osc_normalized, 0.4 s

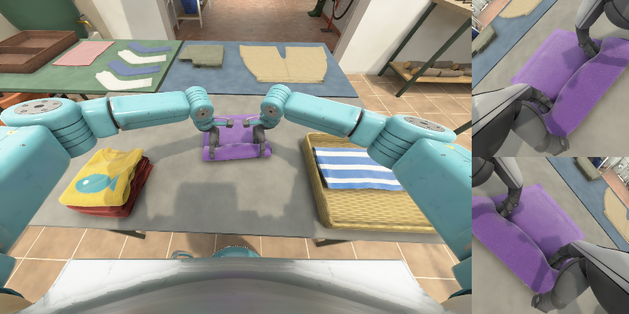R 526 -91 841, -38 -6 -92, 92 12 -38, 66, tips 15 7 124, 21 87 125, 4 88 125. L 513 85 840, -41 2 -91, -91 3 41, 65, tips 15 -7 124, 21 -87 126, 4 -87 125. Base. Head 0 56. Camera 147 0 1330, 56 0 -83, 0 -100 0

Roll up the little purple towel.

[-0.091, -0.005, -0.002, 0.010, -0.012, 0.000, -0.38, 0.000, 0.000, 0.000, 0.000, 0.000, 0.000, 0.000, 0.000, 0.000, -0.069, -0.004, 0.001, 0.000, 0.000, 0.000, -0.37, 0.000, 0.000, 0.000, 0.000, 0.000, 0.000, 0.000, 0.000, 0.000, 0.000, 0.000, 0.000, 0.000, 0.000]
